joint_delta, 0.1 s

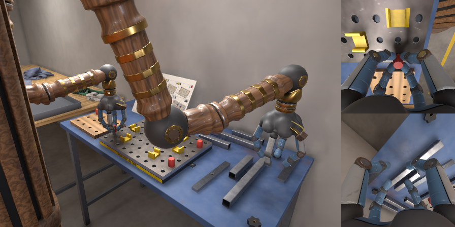R joints 36 14 -11 94 3 -108 -114, 574 -487 1005, 0 0 -100, 0 100 0, 59, tips 0 -40 179, 39 0 179, 0 40 179, -40 0 179. L joints -23 -16 19 114 5 -98 50, 420 250 924, 0 0 -100, -71 -70 0, 23, tips 0 21 178, 21 0 179, 0 -21 179, -21 0 179. Torso joints 651. Base. Camera -163 -663 1454, 69 61 -39, 67 -74 1

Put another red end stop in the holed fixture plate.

R500500500500500500500501t500500500i500500500m500500500r500500500 L501499498491500511500485t500491496i486499493m500514493r516500492 B500500500
